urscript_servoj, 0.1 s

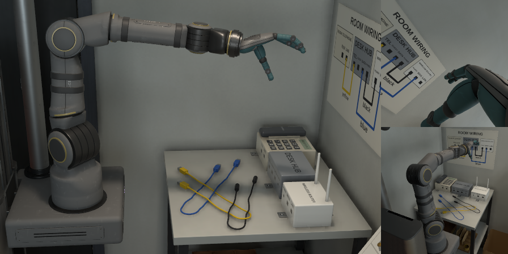R joints 43 -11 42 105 -84 13 90, 573 -25 399, 70 -24 -68, 67 -14 73, 81, tips 13 -10 103, 18 89 104, 3 90 105. Torso joints 517. Base. Camera 220 -1265 767, 9 92 -39, 100 -9 2
servoj([0.7536, -0.1941, 0.7247, 1.8279, -1.4740, 0.2272, 1.5636])
rq_move(0)
set_thumb([0.013, -0.010, 0.103])
set_index([0.018, 0.089, 0.104])
set_middle([0.003, 0.090, 0.105])
set_torso([0.517])
set_base([0.000, 0.000, 0.0000])

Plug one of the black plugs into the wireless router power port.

servoj([0.5122, -0.0758, 0.5325, 1.8439, -1.6256, -0.1035, 1.2728])
